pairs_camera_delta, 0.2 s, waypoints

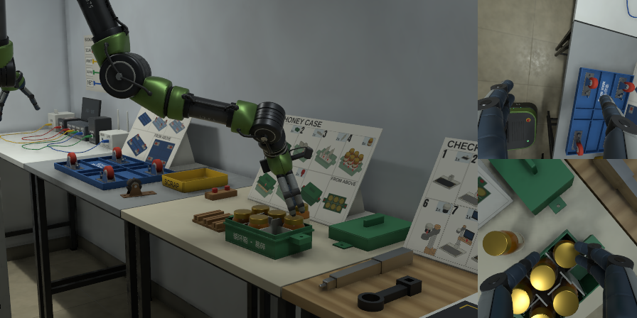R 137 113 1508, 33 93 17, 4 17 -99, 53, tips 0 -35 146, 12 34 147, -12 35 147. L -821 -177 2270, 2 91 42, 76 -29 59, 126, tips 0 75 145, 12 -74 147, -12 -74 147. Base. Camera 507, 0 -98 -19

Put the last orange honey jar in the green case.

R: position x=+13 y=-23 z=+47 rotation rx=-0.5 ry=+9.5 rz=+3.4 index index_x=+0 index_y=+0 index_z=+0 middle middle_x=+0 middle_y=+0 middle_z=+0 | L: position x=+0 y=+0 z=+0
